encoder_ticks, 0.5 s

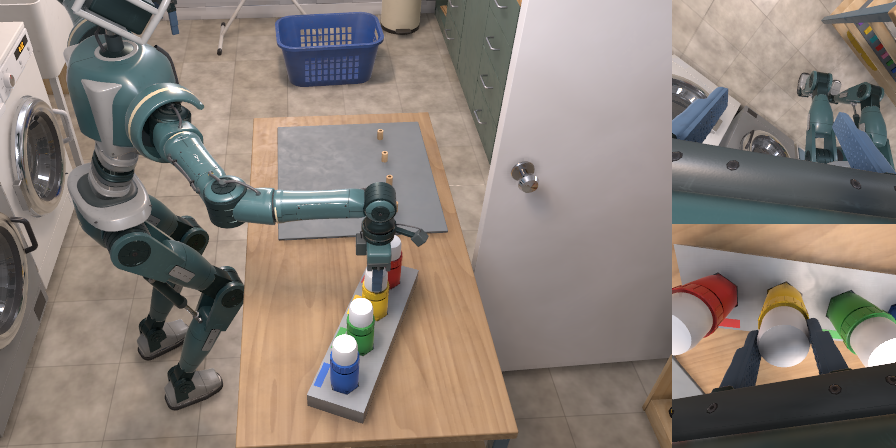R joints 81 96 -76 61 -92 94 -2, 271 -729 953, 0 0 -100, -55 -83 0, 47. L joints 132 87 -99 126 -68 115 -137, 286 367 1077, 1 0 -100, 0 -100 0, 110. Torso joints 355. Base. Camera -344 -1505 2017, 40 61 -68, 83 -55 0
2967,3139,1182,2737,1006,3123,2030,47,3551,3043,923,3481,1276,3354,494,110,355,0,0,2048

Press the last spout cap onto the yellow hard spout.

2947,3132,1155,2721,1031,3086,2020,37,3551,3033,923,3481,1280,3353,502,110,354,0,0,2048
